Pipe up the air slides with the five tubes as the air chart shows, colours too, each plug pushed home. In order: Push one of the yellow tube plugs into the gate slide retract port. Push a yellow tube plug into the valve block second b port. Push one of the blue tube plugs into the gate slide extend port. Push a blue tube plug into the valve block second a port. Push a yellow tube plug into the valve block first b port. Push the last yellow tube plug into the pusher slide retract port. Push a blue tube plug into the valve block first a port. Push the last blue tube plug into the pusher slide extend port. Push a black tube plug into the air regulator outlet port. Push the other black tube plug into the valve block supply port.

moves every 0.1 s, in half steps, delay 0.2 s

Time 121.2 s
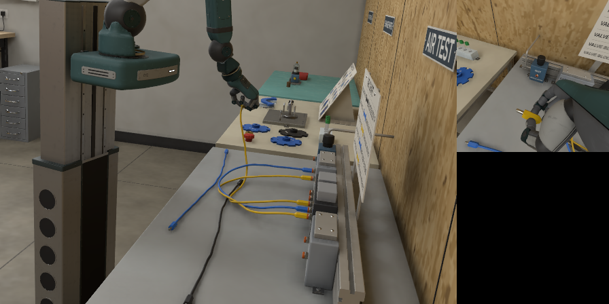C517 R519593696489585551593527476000t518536606i519557607m506540564e476458661

R522482387498532508500
R521486385498534506500
R521488383500536506500
R517492382501536504500
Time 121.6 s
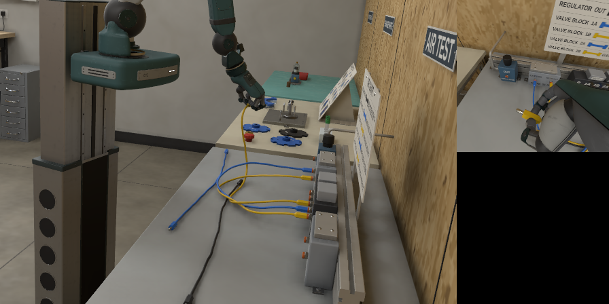C517 R523588674496585553583532455000t518536606i519557607m506540564e473452649

R515494381499534504500
R511496382499534504500
R505496380501536504500
R502498379501536503500
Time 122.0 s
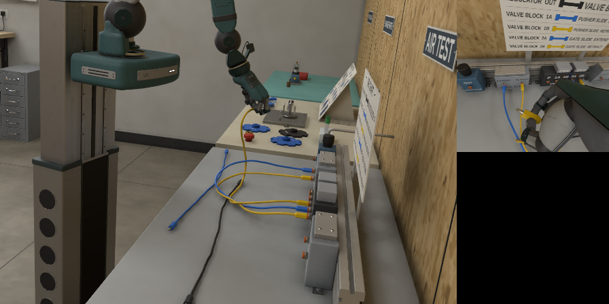C517 R527586651507585553568535435000t518536606i519557607m506540564e472450638

R499500380501536503500
R497504379501534503500
R493506378499534502500
R491508379499534502500
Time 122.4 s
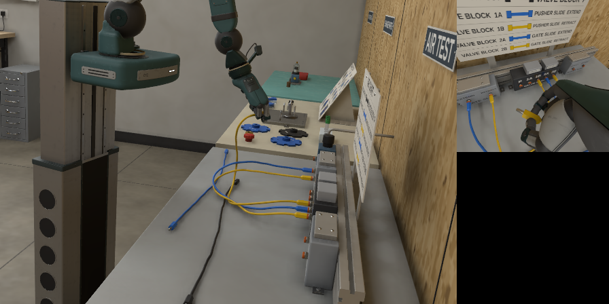C517 R528586628519584551548537420000t518536606i519557607m506540564e471450628

R486510382502534501500
R481514383502534501500
R478518381502534501500
R474524384502532501500
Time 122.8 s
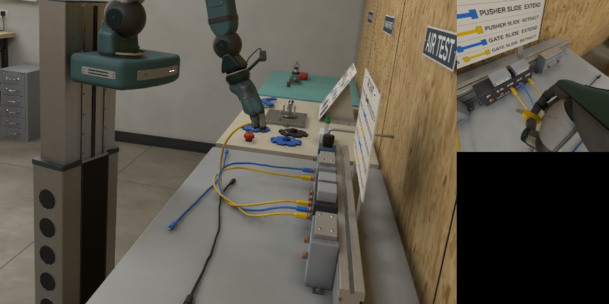C517 R527587604530584546526539412000t518536606i519557607m506540564e471451618

R474532386502530501500
R479542390500530500500
R483550396501528498500
R494558401501522498500
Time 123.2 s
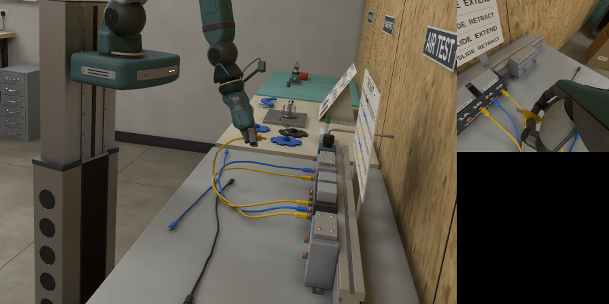C517 R523592581539583539504541409000t518536606i519557607m506540564e472456606

R507566406500518500500
R522570413501514498500
R531572418501512498500
R537574424501510498500
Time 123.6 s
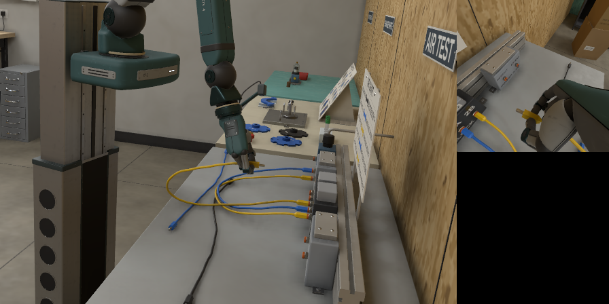C517 R523604561546582533489542410000t518536606i519557607m506540564e476468592

R542574429
R548576436501504498500
R550576443
R543568457
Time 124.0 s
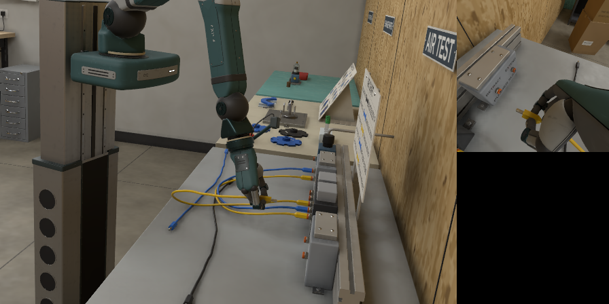C517 R532620546549582531483543411000t518536606i519557607m506540564e483485582

R534552473
R517528487
hold
hold
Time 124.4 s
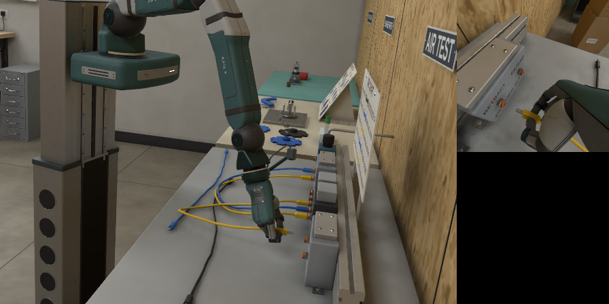C517 R542634537549582531483544412000t518536606i519557607m506540564e488502577

hold
R511504499496500494500
R520506498494500492500
R520506498
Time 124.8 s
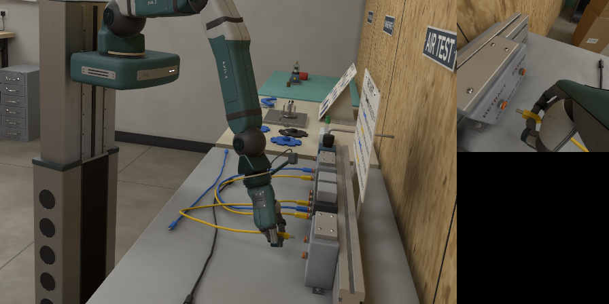C517 R542635536549581530483544412000t518536606i519557607m506540564e488504577

R513502498
R509500499
R511500499498498499500
R511500499
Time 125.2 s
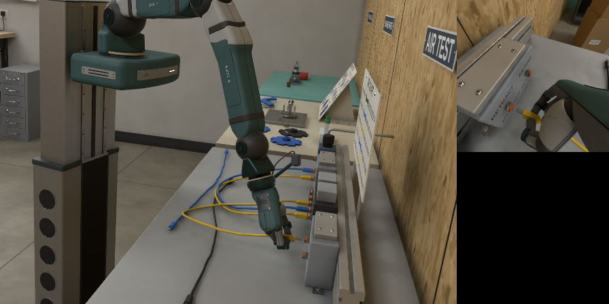C517 R546636536552580529484542411000t518536606i519557607m506540564e489506578

R511500497
R507500498500500500500
hold
hold
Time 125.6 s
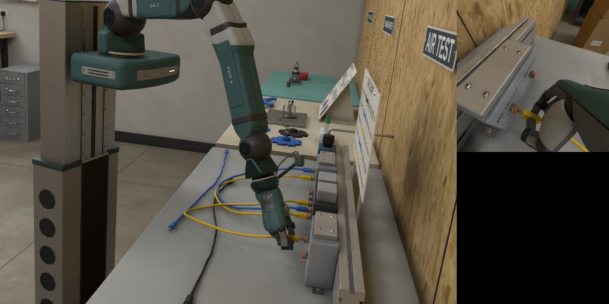C517 R548636536552580529485542410000t518536606i519557607m506540564e490507578

R509498499
R515496499500498500500
R519496500
R519498500500498500500
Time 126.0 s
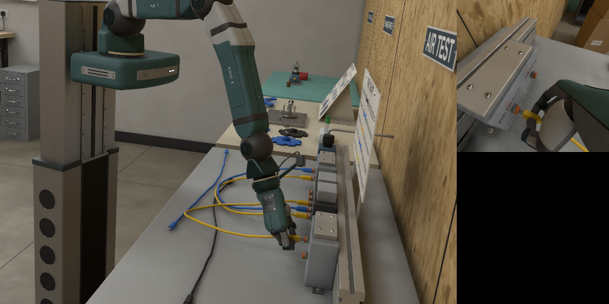C517 R549636535552580529485542410000t518536605i519558607m506540564e490507578

R524496497498496499500
R528496497
R523498499
hold
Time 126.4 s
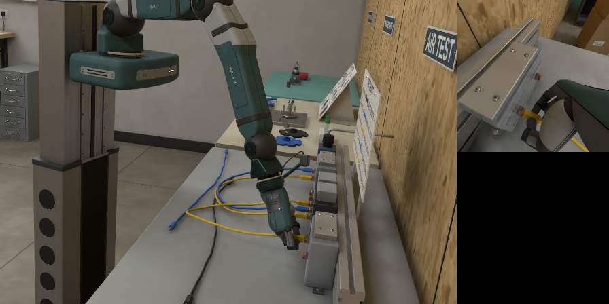C517 R552635535552580530487542410000t517536605i518558607m506540564e491508579

hold
hold
R507498498
R496500499498500499500
R494500500
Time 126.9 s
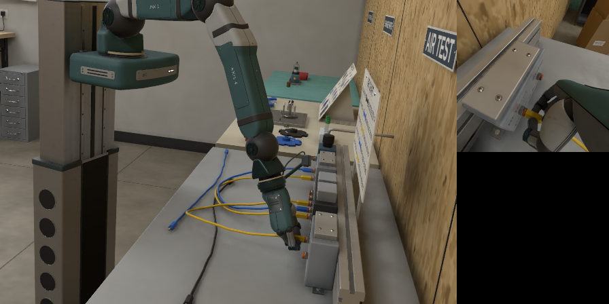C517 R552636536552580530486542410000t516537604i518559607m506540564e491509579

R494500498
R494500498
hold
hold
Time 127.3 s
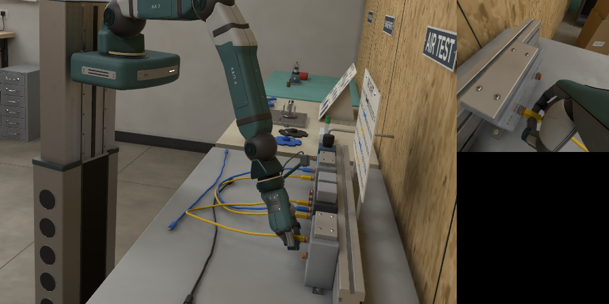C517 R552636536552580529487541410000t518537604i519558607m506540564e491508579

R496500499t501510495i502489494
R499500497t500501500i500499500
R499500497502500501500t500498500i500502500
R500500500t500497500i500504500
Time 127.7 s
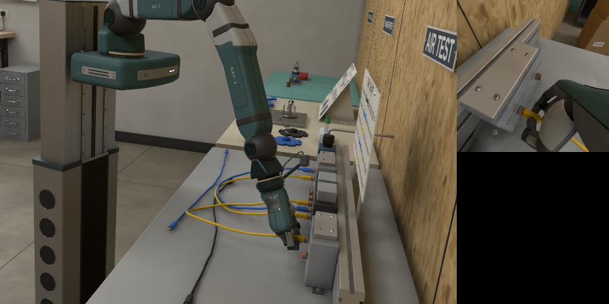C517 R551636535552580529487541410000t518536605i518558608m506540564e491508579

R502502501t500492501i499508499m500501503
Rt500491501i499508499m501502506
Ri499505500m501502507
Rt500498500m500502507
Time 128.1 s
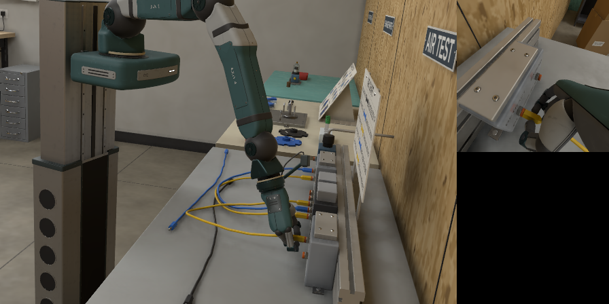C517 R551636535552580529486542410007t518530606i518564608m506540565e491508578

R498496499t500501500m500502505
R492486499498500499500i500499500m500501502
R482474498496500499500m500501502
R468462500490496497500
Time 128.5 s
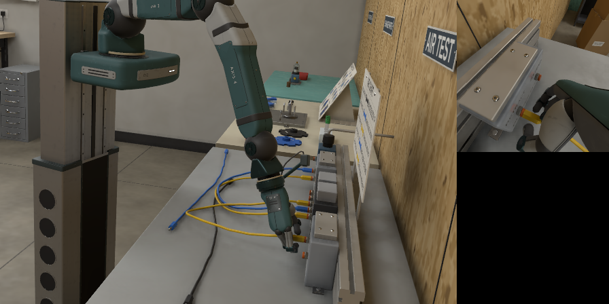C517 R551635535552580529486542410014t518526606i517568608m506543573e491508578

R461458504485490495500
R457462509477486493500
R456470513473482493500
R458478514470480495500
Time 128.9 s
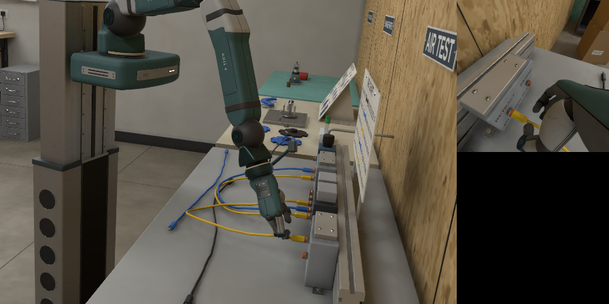C517 R544627535553581524492534406013t518527606i517567608m506543574e488499578

R462484515470480496500
R465488518469480498500
R465490518470480501500
R465492518470480503500
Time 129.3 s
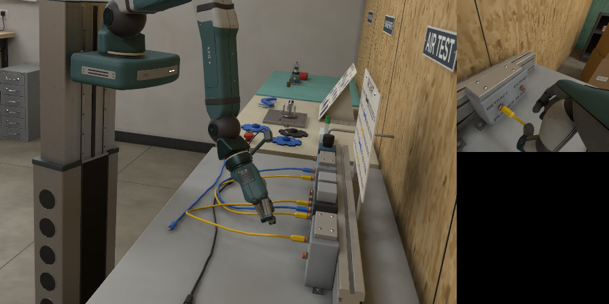C517 R535622538553584514507512401013t518527606i517567608m506543574e484493578

R465494518469480505500
R465496518470482507500
R462498519470482509500
R462498519469482511500
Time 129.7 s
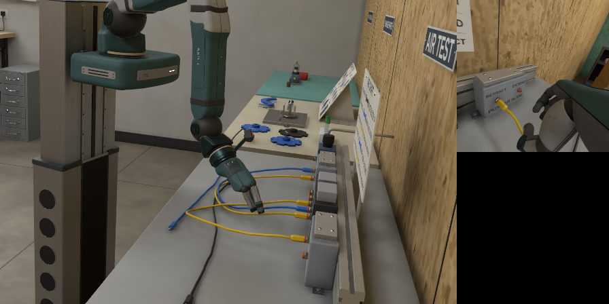C517 R527621541549587501522489403013t518527606i517567608m506543574e483492577

R462498519471482512500
R462498519472484514500
R462500519472484516500
R462500521474484517500
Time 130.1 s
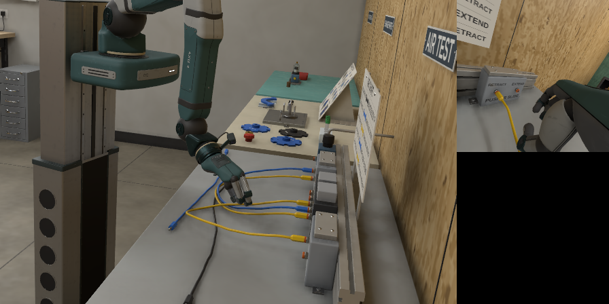C517 R518620545542590488536471411013t518527606i517567608m506543574e482494576

R460502521473484519500
R460504519474484521500
R460504519476484522500
R460504519476486522500
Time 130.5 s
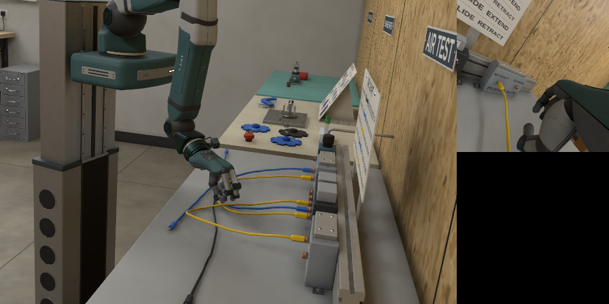C517 R509620549532591473551460424013t518527606i517567608m506543574e481496574

R460506519477486524500
R460508519479486527500
R460508519481486527500
R460510519483486528500
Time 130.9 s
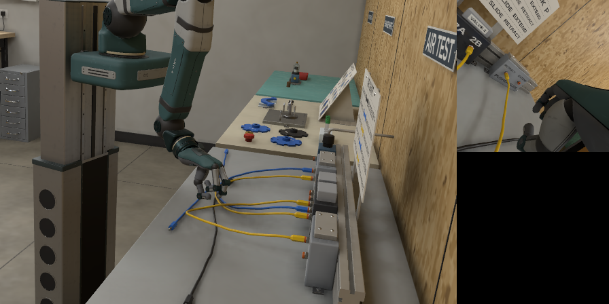C517 R500621552520590461566458438013t518527606i517567608m506543574e481499572

R460512519484486529500
R460514519486484531500
R461518517488484532500
R463520517492484531500
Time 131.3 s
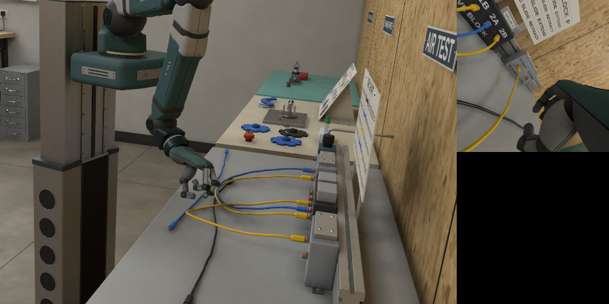C517 R491623556506587450581467451013t518527606i517567608m506543574e480502570

R463522517494484532500
R462528515496484532500
R464532514498484531500
R471538512500488525500
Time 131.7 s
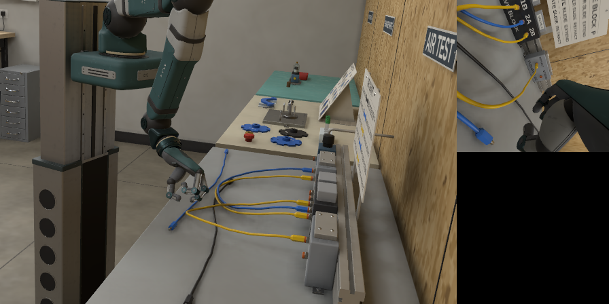C517 R482628559492583445592485464013t518527606i517567608m506543574e479504569

R480538508501492517500
R491524503501496509500
hold
hold
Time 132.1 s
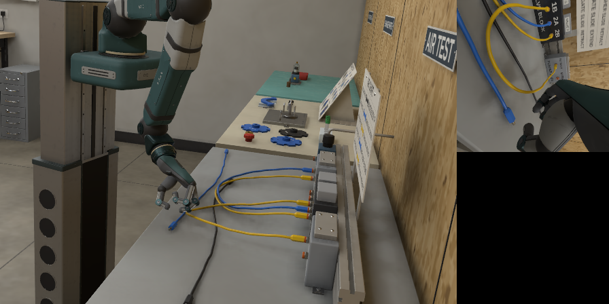C517 R476635562483581443596500472013t518527606i517567608m506543574e478509567

R500500500500500500500
R500502500t500501500
R502516501t500503499i501496499m500500499
R503534503502500501500t500502500i500498500m500501500
R503544503t500504499i501495499m500500499
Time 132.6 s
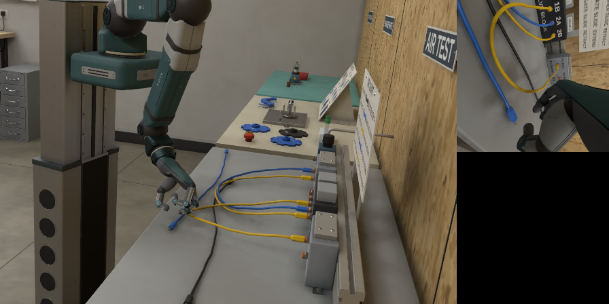C517 R476636562483581443596501472013t518527606i517567608m506543574e478510567

R502544501t500500501i500500501m500500501
R502534501
R502522501
hold
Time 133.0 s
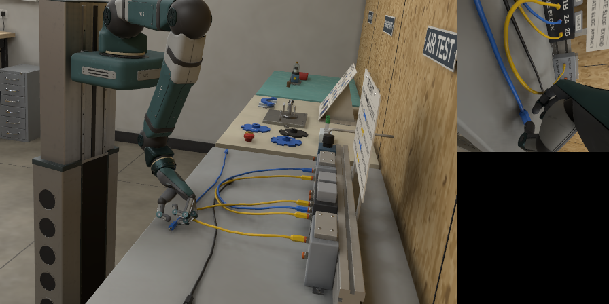C517 R477644562483581444596501472008t518530606i518563607m506544574e479519566

R499506502
Ri499502501
hold
Rt501505500i501496501
